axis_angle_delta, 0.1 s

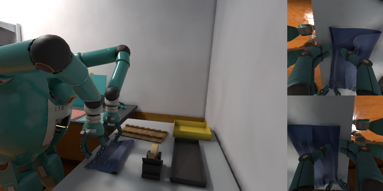R 335 -103 35, -1 0 -100, -100 6 1, 20, tips 0 -19 144, 12 17 146, -12 19 146. L 351 84 32, 1 -1 -100, 100 -5 1, 26, tips 0 22 145, 12 -21 146, -12 -21 147. Base. Camera 640 -789 420, -15 98 -17, 99 15 5

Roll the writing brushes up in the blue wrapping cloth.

right position: 0.2 0.0 -0.6; gripper: 2.6; thumb: 0.0 -0.3 0.1; index: 0.0 0.4 0.1; middle: 0.0 0.2 0.1
left position: -0.1 0.1 -0.6; rotation: 0.59 0.66 0.47 0.1; gripper: 2.7; thumb: 0.0 0.0 0.0; index: 0.0 0.0 0.0; middle: 0.0 0.0 0.0
base: 0.0 0.0 0.0
